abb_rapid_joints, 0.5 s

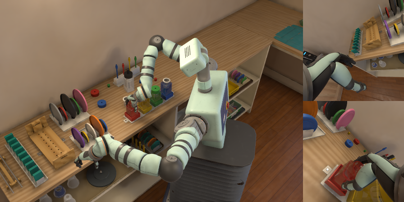R joints 117 37 -106 116 99 -100 170, 473 -58 77, 1 0 -100, 85 -52 1, 50, tips 13 7 105, 20 69 105, 5 69 105. L joints 66 115 -57 111 106 -57 48, 485 465 201, 0 0 -100, -99 -14 0, 60, tips 13 -3 104, 20 -75 105, 6 -76 105. Torso joints 186. Base. Camera -23 1183 1361, 21 -70 -68, -96 -29 0
T_ROB_R: MoveAbsJ [117.2,36.6,-106.4,116.0,98.9,-100.1,170.1], vmax, fine, tool0;
T_ROB_R: g_MoveTo 49.6;
T_ROB_R: Set_thumb [13.3,7.1,104.6];
T_ROB_R: Set_index [19.9,69.2,105.4];
T_ROB_R: Set_middle [5.2,69.4,105.2];
T_ROB_L: MoveAbsJ [66.0,114.8,-56.8,111.4,105.5,-57.2,48.3], vmax, fine, tool0;
T_ROB_L: g_MoveTo 60.1;
T_ROB_L: Set_thumb [12.9,-2.7,104.4];
T_ROB_L: Set_index [20.4,-75.0,105.4];
T_ROB_L: Set_middle [5.6,-75.8,105.4];
Set_torso [185.8];
Set_base [0.0,0.0,0.0];

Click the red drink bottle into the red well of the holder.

T_ROB_R: MoveAbsJ [117.5,36.6,-106.3,115.7,99.5,-100.2,170.0], vmax, fine, tool0;
T_ROB_R: g_MoveTo 57.2;
T_ROB_R: Set_thumb [13.3,3.8,104.6];
T_ROB_R: Set_index [20.1,74.1,105.5];
T_ROB_R: Set_middle [5.2,73.3,105.5];
T_ROB_L: MoveAbsJ [65.9,114.6,-56.8,111.3,105.4,-57.3,48.4], vmax, fine, tool0;
T_ROB_L: g_MoveTo 60.3;
T_ROB_L: Set_thumb [12.9,-2.4,104.5];
T_ROB_L: Set_index [20.4,-75.2,105.4];
T_ROB_L: Set_middle [5.5,-76.3,105.4];
Set_base [0.0,0.1,0.0];
